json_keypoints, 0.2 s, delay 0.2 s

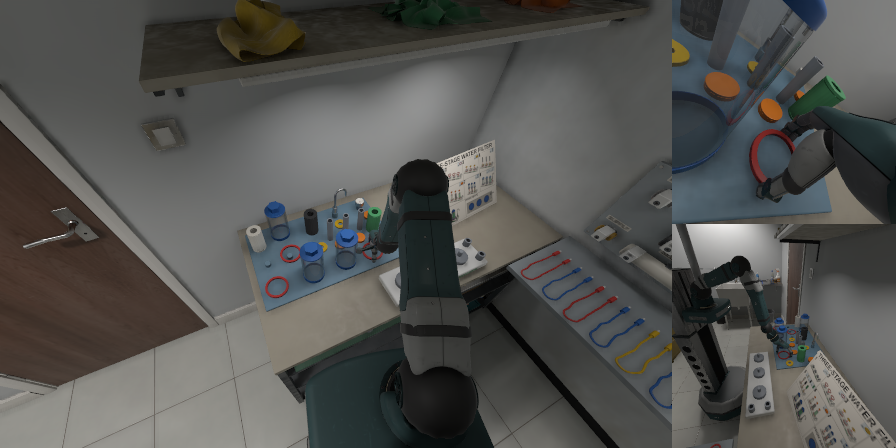R 597 -96 24, 0 0 -100, 98 -20 0, 79, tips 15 1 125, 24 95 126, 6 95 125. Base. Head -10 49. Camera 16 159 893, 65 -11 -75, -17 -98 0
{"arm": {"points": [596.7, -95.8, 143.9, 548.7, -86.1, 23.7, 645.6, -106.0, 24.1], "thumb": [15.3, 1.2, 124.7], "index": [24.0, 95.1, 125.7], "middle": [6.2, 95.4, 124.8]}, "base": [0.0, 0.0, 0.000], "head": [-0.175, 0.854]}

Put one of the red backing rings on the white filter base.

{"arm": {"points": [548.9, -118.7, 197.7, 508.4, -107.8, 77.8, 589.0, -130.0, 77.7], "thumb": [15.3, 12.2, 124.7], "index": [23.8, 92.4, 126.0], "middle": [6.2, 87.4, 124.8]}}
